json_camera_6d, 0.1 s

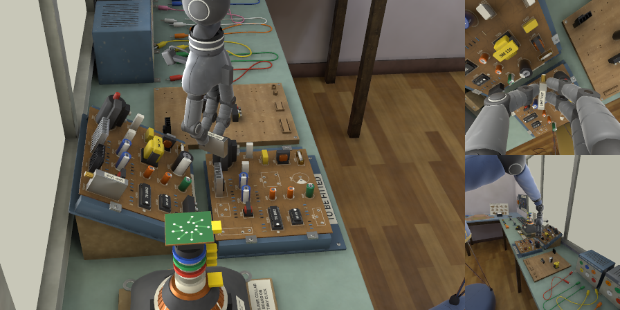R -48 -45 1121, -2 77 64, 49 -55 68, 9, tips 0 -16 176, 15 16 178, -15 15 178. Base. Camera 1591, 3 -77 -64
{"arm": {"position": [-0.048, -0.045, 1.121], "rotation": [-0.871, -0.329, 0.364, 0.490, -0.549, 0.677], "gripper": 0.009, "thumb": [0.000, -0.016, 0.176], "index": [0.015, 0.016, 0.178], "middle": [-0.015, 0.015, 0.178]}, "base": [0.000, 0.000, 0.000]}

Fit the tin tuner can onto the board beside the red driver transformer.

{"arm": {"position": [-0.032, -0.009, 1.079], "rotation": [-0.957, -0.203, 0.208, 0.290, -0.607, 0.740], "gripper": 0.000, "thumb": [0.000, -0.005, 0.172], "index": [0.015, 0.009, 0.175], "middle": [-0.015, 0.006, 0.174]}, "base": [0.000, 0.000, 0.000]}
